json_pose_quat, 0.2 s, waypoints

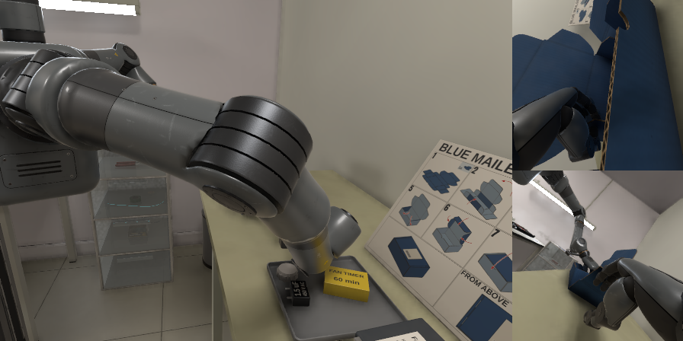R 504 -152 60, 13 70 -70, 13 69 71, 49, tips 17 14 124, 27 80 125, 6 79 125, -13 40 66. L 604 171 39, 62 19 -76, -59 76 -28, 0, tips 11 -37 106, 24 -49 109, 6 -45 64, -14 -43 57. Base. Camera 74 -711 407, 52 79 -32, 84 -53 4
{"right": {"position": [0.504, -0.152, 0.060], "rotation": [0.034, 0.082, 0.920, 0.383], "gripper": 0.049, "thumb": [0.017, 0.014, 0.124], "index": [0.027, 0.080, 0.125], "middle": [0.006, 0.079, 0.125], "ring": [-0.013, 0.040, 0.066]}, "left": {"position": [0.604, 0.171, 0.039], "rotation": [0.342, -0.346, 0.873, -0.027], "gripper": 0.000, "thumb": [0.011, -0.037, 0.106], "index": [0.024, -0.049, 0.109], "middle": [0.006, -0.045, 0.064], "ring": [-0.014, -0.043, 0.057]}, "base": [0.000, 0.000, 0.000]}

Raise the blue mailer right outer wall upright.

{"right": {"position": [0.507, -0.115, 0.077], "rotation": [0.036, 0.082, 0.911, 0.404], "gripper": 0.050, "thumb": [0.016, 0.013, 0.124], "index": [0.026, 0.080, 0.125], "middle": [0.006, 0.080, 0.125]}, "left": {"position": [0.606, 0.174, 0.033], "rotation": [0.339, -0.345, 0.875, -0.026], "thumb": [0.021, -0.056, 0.095], "index": [0.023, -0.030, 0.092], "ring": [-0.013, -0.043, 0.057]}}
